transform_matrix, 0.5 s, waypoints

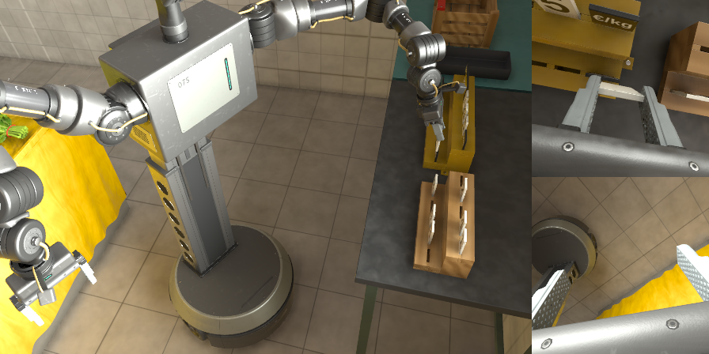R 318 -567 346, 0 0 -100, 0 -100 0, 110. L 567 516 159, 35 17 -92, 45 -89 0, 41. Base. Camera 965 -564 1154, -51 45 -74, 72 69 -8
right matrix: 1.000 -0.001 0.001 0.318 -0.001 -1.000 0.001 -0.567 0.001 -0.001 -1.000 0.346; gripper: 0.110
left matrix: 0.822 0.451 0.347 0.567 0.417 -0.893 0.171 0.516 0.387 0.005 -0.922 0.159; gripper: 0.041
base: 0.000 0.000 0.000

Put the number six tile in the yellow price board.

right matrix: 1.000 -0.001 0.000 0.319 -0.001 -1.000 0.001 -0.567 0.000 -0.001 -1.000 0.346
left matrix: 0.822 0.452 0.347 0.485 0.418 -0.892 0.173 0.690 0.387 0.003 -0.922 0.144; gripper: 0.031
